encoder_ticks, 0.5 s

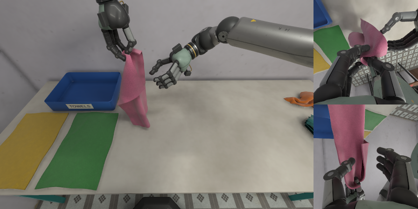R joints 107 35 -106 85 -31 62 -26, 553 -1 362, -33 81 -48, -93 -38 0, 54, tips 0 -36 145, 23 35 147, 0 35 147, -23 35 147. L joints 146 11 -137 78 -61 67 -136, 565 106 448, -7 -17 -98, -33 -93 18, 0, tips 0 2 141, 23 1 142, 0 -15 149, -23 2 143. Torso joints 740. Base. Head 0 48. Camera 135 0 665, 67 0 -75, 0 -100 0
3264,2450,843,3010,1692,2755,1748,54,0,-36,145,23,35,147,0,35,147,-23,35,147,3710,2174,485,2941,1353,2816,501,0,0,2,141,23,1,142,0,-15,149,-23,2,143,740,0,0,2048,2047,2594

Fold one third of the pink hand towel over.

3251,2417,842,2988,1701,2777,1733,53,0,-36,145,23,35,147,0,35,147,-23,35,147,3710,2174,486,2942,1354,2816,501,0,0,-14,131,23,5,140,0,6,140,-23,4,141,740,0,0,2048,2047,2594
